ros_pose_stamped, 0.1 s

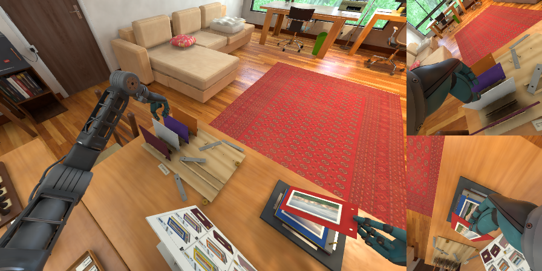R 493 -347 176, 45 84 -31, -19 -24 -95, 0, tips 15 39 124, 23 53 125, 7 51 125, -11 43 55. L 665 407 193, -8 1 -100, -95 31 8, 20, tips 15 -30 125, 24 -64 125, 6 -65 125, -10 -40 66. Base. Camera 233 28 667, 62 24 -75, 36 -93 0
right_pose: {position: {x: 0.4928, y: -0.3468, z: 0.1757}, orientation: {x: -0.777, y: 0.220, z: -0.130, w: 0.575}}
right_gripper: {position: 0.0000}
right_thumb: {thumb_x: 0.0152, thumb_y: 0.0394, thumb_z: 0.1243}
right_index: {index_x: 0.0234, index_y: 0.0527, index_z: 0.1251}
right_middle: {middle_x: 0.0068, middle_y: 0.0512, middle_z: 0.1252}
right_ring: {ring_x: -0.0108, ring_y: 0.0430, ring_z: 0.0555}
left_pose: {position: {x: 0.6649, y: 0.4068, z: 0.1933}, orientation: {x: 0.586, y: -0.809, z: -0.029, w: 0.032}}
left_gripper: {position: 0.0200}
left_thumb: {thumb_x: 0.0150, thumb_y: -0.0296, thumb_z: 0.1246}
left_index: {index_x: 0.0239, index_y: -0.0645, index_z: 0.1251}
left_middle: {middle_x: 0.0064, middle_y: -0.0648, middle_z: 0.1247}
left_ring: {ring_x: -0.0099, ring_y: -0.0403, ring_z: 0.0659}
base: {forward: 0.0000, left: 0.0000, turn_left: 0.000}

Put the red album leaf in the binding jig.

right_pose: {position: {x: 0.4894, y: -0.3649, z: 0.1468}, orientation: {x: -0.781, y: 0.181, z: -0.158, w: 0.576}}
right_thumb: {thumb_x: 0.0158, thumb_y: 0.0550, thumb_z: 0.1182}
right_index: {index_x: 0.0218, index_y: 0.0474, index_z: 0.1226}
right_middle: {middle_x: 0.0055, middle_y: 0.0426, middle_z: 0.1205}
right_ring: {ring_x: -0.0103, ring_y: 0.0426, ring_z: 0.0558}
left_pose: {position: {x: 0.6652, y: 0.4067, z: 0.1937}, orientation: {x: 0.587, y: -0.809, z: -0.029, w: 0.031}}
left_thumb: {thumb_x: 0.0149, thumb_y: -0.0298, thumb_z: 0.1247}
left_index: {index_x: 0.0244, index_y: -0.0648, index_z: 0.1251}
left_middle: {middle_x: 0.0063, middle_y: -0.0648, middle_z: 0.1247}
left_ring: {ring_x: -0.0099, ring_y: -0.0403, ring_z: 0.0660}
